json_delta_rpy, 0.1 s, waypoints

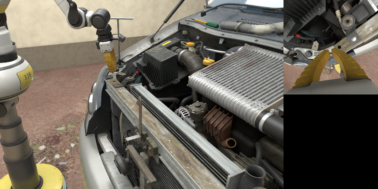R 607 -28 1080, 14 21 -97, -3 -98 -22, 7. Camera 755 -1155 1480, -1 90 -43, 100 1 0

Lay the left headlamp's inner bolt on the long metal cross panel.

{"arm": {"position": {"x": 8.8, "y": -24.0, "z": 3.8}, "rotation": {"roll": 2.2, "pitch": -4.5, "yaw": 2.0}, "grip": 0.06}}
